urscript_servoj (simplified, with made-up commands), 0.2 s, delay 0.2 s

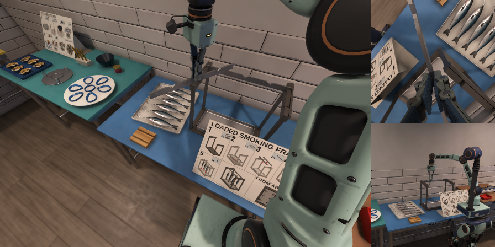R joints -18 26 36 72 -15 86 85, 425 348 416, 1 0 -100, 54 84 0, 6. Torso joints 342. Base. Head 27 53. Camera -13 169 730, 54 27 -79, 45 -89 0
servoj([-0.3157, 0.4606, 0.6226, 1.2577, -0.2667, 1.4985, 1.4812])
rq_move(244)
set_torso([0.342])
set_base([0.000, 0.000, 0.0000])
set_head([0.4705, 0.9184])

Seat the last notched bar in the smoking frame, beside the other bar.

servoj([-0.2443, 0.4014, 0.5453, 1.3185, -0.2158, 1.4753, 1.6466])
rq_move(255)
set_base([0.000, 0.000, -0.0002])
